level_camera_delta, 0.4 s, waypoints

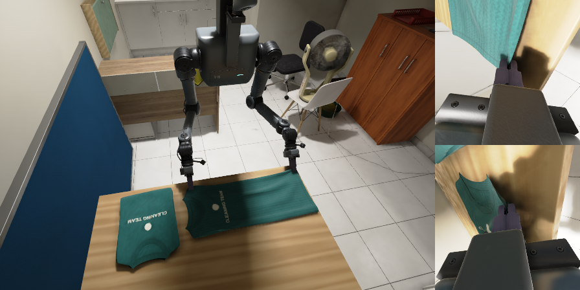R -139 1027 601, 14 70 -70, -14 71 69, 4. L 465 1029 728, 14 70 -70, -14 71 69, 4. Base. Camera 1838, 1 75 67, 100 -1 0

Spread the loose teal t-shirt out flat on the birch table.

R500501509499500499497 L497502508499500499498 B500500500
